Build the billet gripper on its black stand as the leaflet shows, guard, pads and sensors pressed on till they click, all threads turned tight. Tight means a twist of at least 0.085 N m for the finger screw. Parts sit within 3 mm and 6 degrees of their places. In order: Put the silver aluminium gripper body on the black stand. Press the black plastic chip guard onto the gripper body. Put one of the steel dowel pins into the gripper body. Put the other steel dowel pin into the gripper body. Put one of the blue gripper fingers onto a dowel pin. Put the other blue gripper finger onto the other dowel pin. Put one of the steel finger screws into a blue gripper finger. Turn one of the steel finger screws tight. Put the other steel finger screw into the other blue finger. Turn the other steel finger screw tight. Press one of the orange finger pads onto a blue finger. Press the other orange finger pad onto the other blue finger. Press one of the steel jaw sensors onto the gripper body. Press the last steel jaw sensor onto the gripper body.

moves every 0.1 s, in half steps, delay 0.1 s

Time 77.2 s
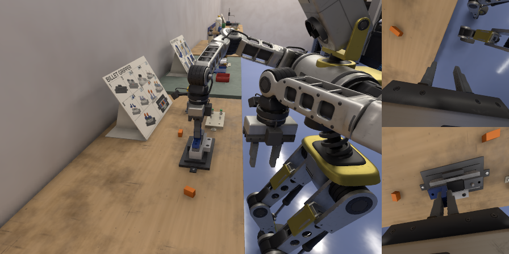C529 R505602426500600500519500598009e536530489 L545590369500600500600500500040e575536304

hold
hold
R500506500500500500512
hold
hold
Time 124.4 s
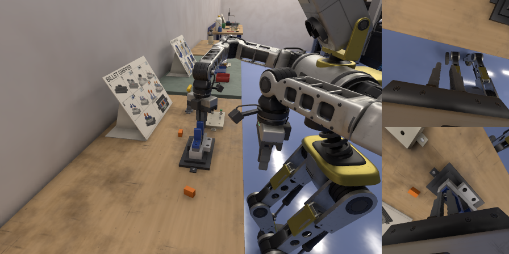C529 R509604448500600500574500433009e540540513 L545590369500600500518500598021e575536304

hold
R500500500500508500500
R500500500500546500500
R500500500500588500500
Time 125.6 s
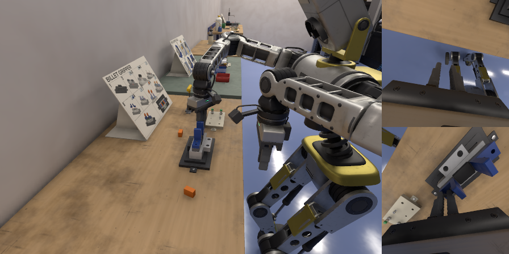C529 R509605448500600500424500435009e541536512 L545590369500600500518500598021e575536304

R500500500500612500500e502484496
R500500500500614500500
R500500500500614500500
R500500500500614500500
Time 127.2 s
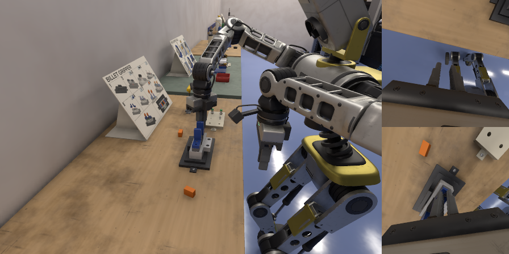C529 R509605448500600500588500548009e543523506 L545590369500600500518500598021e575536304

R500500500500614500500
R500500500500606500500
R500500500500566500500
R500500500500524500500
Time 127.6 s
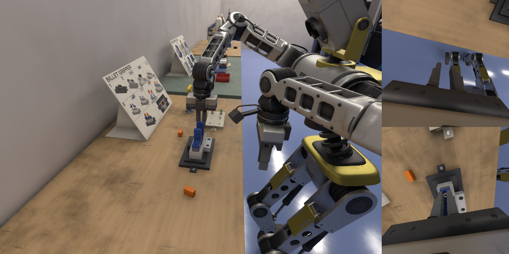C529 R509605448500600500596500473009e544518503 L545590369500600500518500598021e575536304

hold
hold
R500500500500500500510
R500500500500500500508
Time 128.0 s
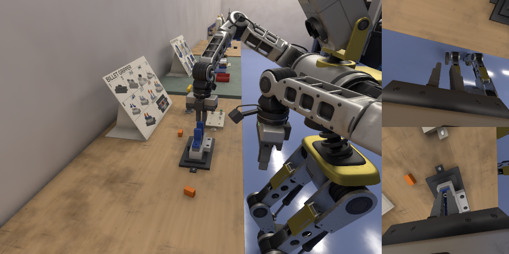C529 R509605448500600500595500469009e544517502 L545590369500600500518500598021e575536304

hold
hold
R500500500500492500500
R500500500500456500500
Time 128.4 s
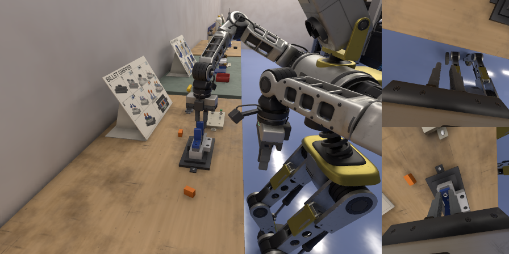C529 R509605448500600500595500469017e544517502 L545590369500600500518500598021e575536304

R500500500500418500500
R500500500500398500500
R500500500500394500500
R500500500500394500500
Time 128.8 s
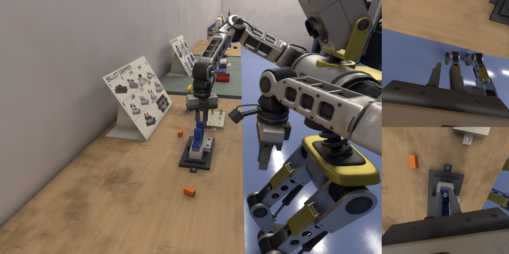C529 R509605448500600500596500528017e543520505 L545590369500600500518500598021e575536304

R500500500500394500500
R500500500500394500500e497514508
R500500500500394500500
R500500500500394500500
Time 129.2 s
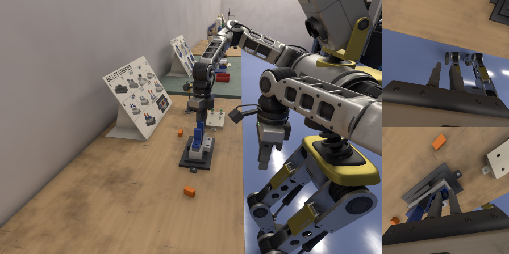C529 R509605448500600500548500588017e542525507 L545590369500600500518500598021e575536304

R500502500500396500500
R500500500500396500500
R500500500500394500500
R500500500500394500500e500510506
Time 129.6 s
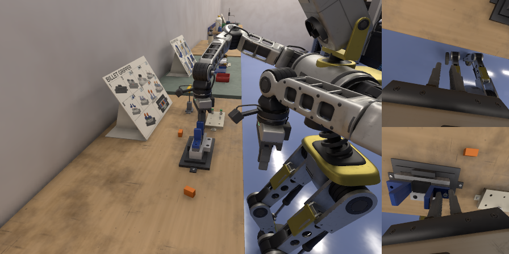C529 R509605448500600500473500596017e542529509 L545590369500600500518500598021e575536304

R500500500499394499500
R500500500500394500500
R500500500499394501500
R500500500500394500500
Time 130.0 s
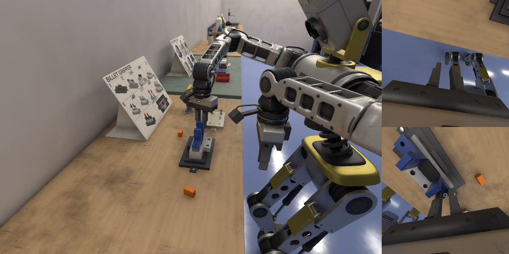C529 R509605448500600500413500549017e541532510 L545590369500600500518500598021e575536304

R500500500500394500500e499508501
R499500499500394500500
R500500500500394500500
R500500500500396500500
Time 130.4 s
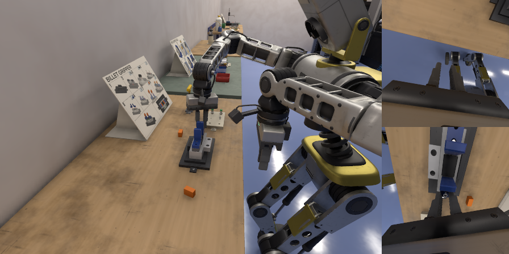C529 R509605448500600500404500473017e541534511 L545590369500600500518500598021e575536304

R500500500500394500500
R500500500500394500500e499506501
R500500500500394500500
R500500500500394500500
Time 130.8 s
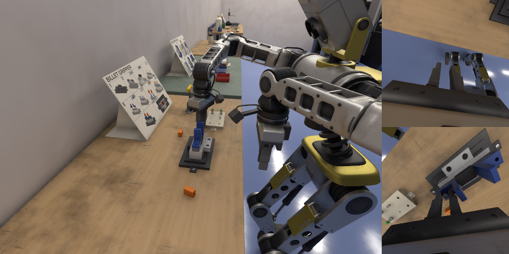C529 R509605448500600500451500413017e541537512 L545590369500600500518500598021e575536304

R500500500501394499500
R500500500500394500500
R500500500500394500500e500502500
R501500501500396500500
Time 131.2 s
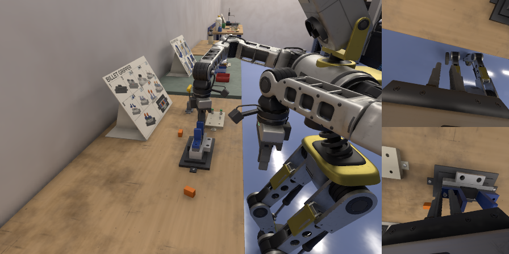C529 R509604448500600500527500404017e540539512 L545590369500600500518500598021e575536304

R500500500500402500500
R500500500500438500500
R500500500500476500500
hold
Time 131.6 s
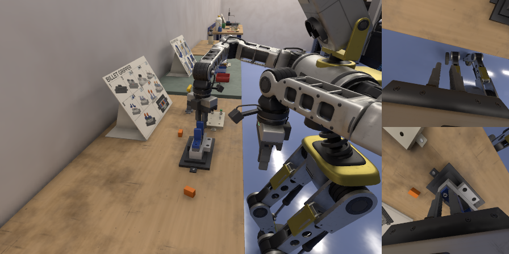C529 R509605448500600500574500433017e540540513 L545590369500600500518500598021e575536304

R500500500500500500483
hold
hold
hold
R500500500500508500500
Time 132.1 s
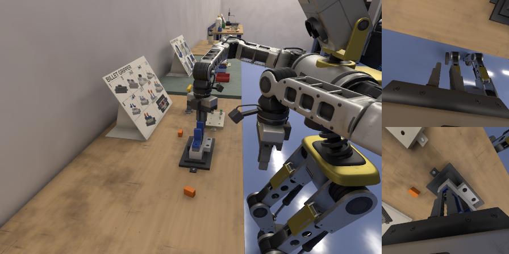C529 R509604448500600500575500433008e540540513 L545590369500600500518500598021e575536304

R500500500500548500500
R500500500500590500500
R500500500500608500500e501488499
R500500500500612500500
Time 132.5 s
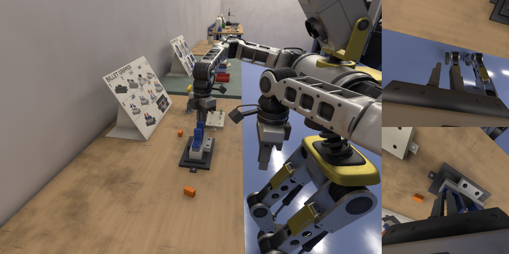C529 R509604448500600500548500412008e540540513 L545590369500600500518500598021e575536304

R500500500500614500500
R500500500500614500500
R500500500500612500500e502484496
R500500500500612500500
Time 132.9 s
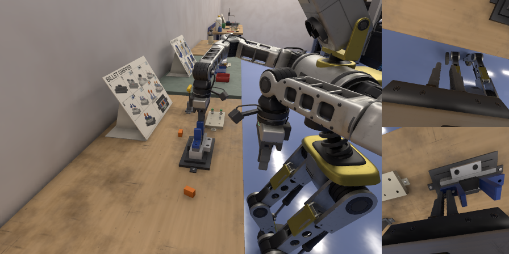C529 R509605448500600500467500405008e541538512 L545590369500600500518500598021e575536304

R500500500500614500500
R500500500500614500500
R500500500500614500500
R500500500500614500500e503484497
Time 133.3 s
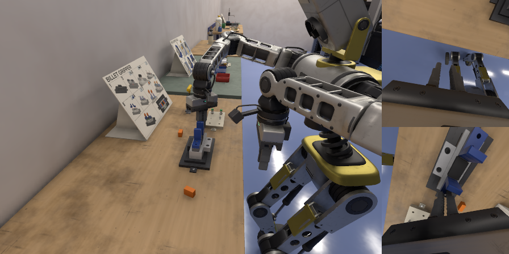C529 R509605448500600500408500461008e541535511 L545590369500600500518500598021e575536304

R500500500500614500500
R500500500500612500500
R500500500500612500500
R500500500500614500500e503482494
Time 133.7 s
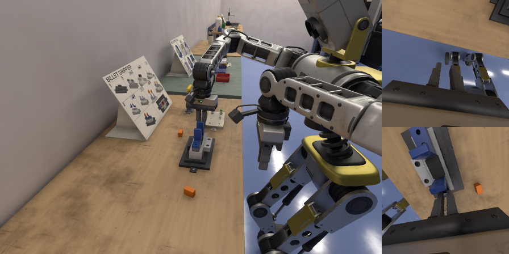C529 R509605448500600500409500542008e541532511 L545590369500600500518500598021e575536304

R500500500500616500500
R500500500500616500500
R500500500500616500500
R500500500500614500500e503482492
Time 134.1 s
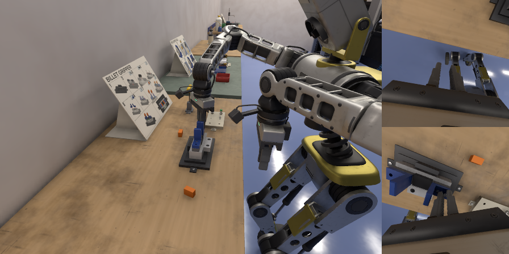C529 R509605448500600500470500595009e542529509 L545590369500600500518500598021e575536304

R500500500500614500500
R500500500500614500500
R500500500500614500500e505478487
R500502500500616500500
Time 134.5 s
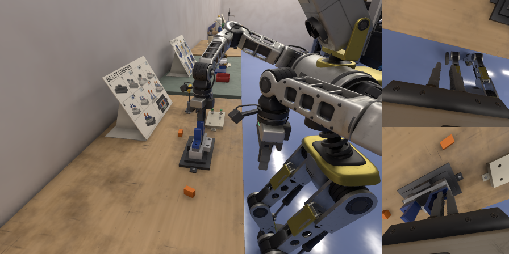C529 R509605448500600500551500586009e542526508 L545590369500600500518500598021e575536304

R500502500500616500500
R500502500500614500500
R500500500500612500500
R500500500500606500500e505476482
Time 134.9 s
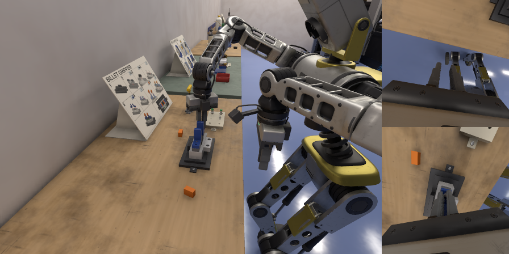C529 R509605448500600500598500520008e543521505 L545590369500600500518500598021e575536304

R500500500500570500500
hold
hold
hold
